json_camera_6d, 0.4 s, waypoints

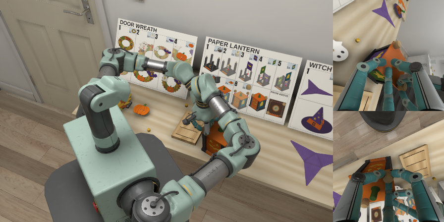R 150 71 1498, 9 67 74, -16 -72 67, 18, tips 0 -17 145, 14 7 144, -16 10 145. L 211 18 1537, 64 77 -6, 29 -31 -90, 13, tips 0 15 147, 13 -7 147, -13 -7 146. Base. Camera 1312, -8 -67 -74
{"right": {"position": [0.150, 0.071, 1.498], "rotation": [-0.984, 0.175, -0.043, -0.158, -0.724, 0.672], "gripper": 0.018, "thumb": [0.000, -0.017, 0.145], "index": [0.014, 0.007, 0.144], "middle": [-0.016, 0.010, 0.145]}, "left": {"position": [0.211, 0.018, 1.537], "rotation": [0.712, -0.560, 0.422, 0.292, -0.310, -0.905], "gripper": 0.013, "thumb": [0.000, 0.015, 0.147], "index": [0.013, -0.007, 0.147], "middle": [-0.013, -0.007, 0.146]}, "base": [0.000, 0.000, 0.000]}

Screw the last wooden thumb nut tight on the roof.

{"right": {"position": [0.151, 0.069, 1.495], "rotation": [-0.959, 0.256, -0.119, -0.269, -0.699, 0.663], "gripper": 0.026, "thumb": [0.000, -0.022, 0.145], "index": [0.017, 0.010, 0.145], "middle": [-0.020, 0.012, 0.146]}, "left": {"position": [0.211, 0.022, 1.542], "rotation": [0.712, -0.558, 0.425, 0.299, -0.307, -0.904], "gripper": 0.023, "thumb": [0.000, 0.015, 0.147], "index": [0.016, -0.015, 0.149], "middle": [-0.015, -0.016, 0.149]}, "base": [0.000, 0.000, 0.000]}
